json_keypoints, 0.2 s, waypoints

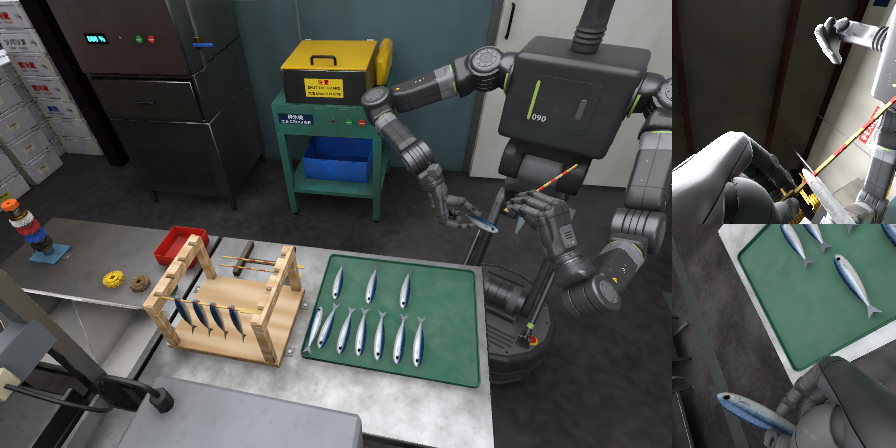R 367 -82 163, -41 84 -34, 63 -1 -78, 6, tips 17 31 124, 15 61 125, 7 45 63, -10 43 56, -22 42 51. L 456 25 331, -40 -90 -17, 25 7 -97, 0, tips 16 -39 124, 21 -54 126, 4 -51 125, -13 -48 122, -28 -49 109. Base. Camera 1167 105 876, -57 -46 -68, -58 81 -7
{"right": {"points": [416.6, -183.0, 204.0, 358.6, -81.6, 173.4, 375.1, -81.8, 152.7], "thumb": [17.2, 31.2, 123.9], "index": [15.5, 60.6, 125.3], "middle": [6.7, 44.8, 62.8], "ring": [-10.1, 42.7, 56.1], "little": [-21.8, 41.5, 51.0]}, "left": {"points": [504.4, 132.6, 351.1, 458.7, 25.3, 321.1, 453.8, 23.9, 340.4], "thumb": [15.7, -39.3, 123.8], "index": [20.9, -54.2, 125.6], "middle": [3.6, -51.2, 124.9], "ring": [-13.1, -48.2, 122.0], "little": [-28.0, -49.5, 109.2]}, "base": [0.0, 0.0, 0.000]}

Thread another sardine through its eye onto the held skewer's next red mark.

{"right": {"points": [357.1, -108.6, 208.4, 274.6, -21.5, 218.7, 283.6, -13.3, 202.8], "thumb": [17.9, 52.7, 116.1], "index": [19.4, 38.9, 116.4], "middle": [6.6, 44.6, 63.0], "ring": [-9.7, 41.3, 57.4], "little": [-21.3, 41.0, 51.7]}, "left": {"points": [504.1, 133.5, 351.1, 459.0, 26.1, 320.8, 453.9, 24.6, 340.1], "thumb": [16.5, -53.2, 118.8], "index": [20.8, -43.9, 121.7], "middle": [4.0, -46.5, 122.9], "ring": [-12.8, -46.8, 121.3], "little": [-27.9, -50.4, 109.2]}, "base": [-0.2, 0.6, 0.000]}
